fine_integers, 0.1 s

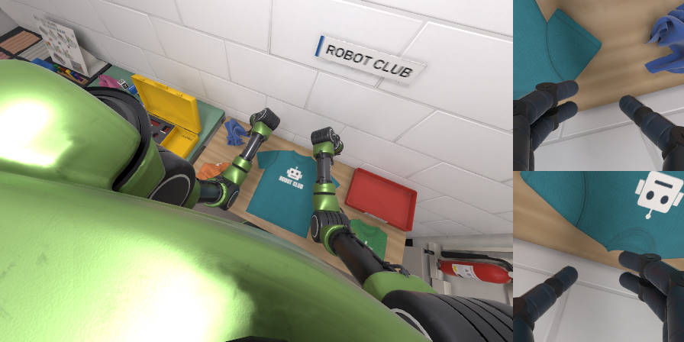R 625 -96 213, 20 1 -98, -40 91 -7, 39, tips 0 -29 145, 12 27 147, -12 27 147. L 577 263 226, 14 0 -99, 37 93 6, 39, tips 0 29 146, 12 -27 147, -12 -27 147. Base. Head 27 67. Camera 86 27 1008, 34 18 -92, 46 -89 0
62544,-9576,21292,-6098,28820,-526,3925,0,-2891,14539,1152,2745,14674,-1151,2745,14673,57690,26267,22571,5728,29495,471,3938,0,2905,14577,1152,-2742,14667,-1151,-2743,14667,0,0,0,4747,11708

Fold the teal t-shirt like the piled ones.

63173,-10375,22204,-9108,28390,-658,3929,0,-2880,14552,1151,2752,14667,-1152,2752,14668,59022,23675,23380,8607,29011,493,4013,0,2961,14564,1152,-2779,14675,-1152,-2779,14675,-12,0,1,4748,11708
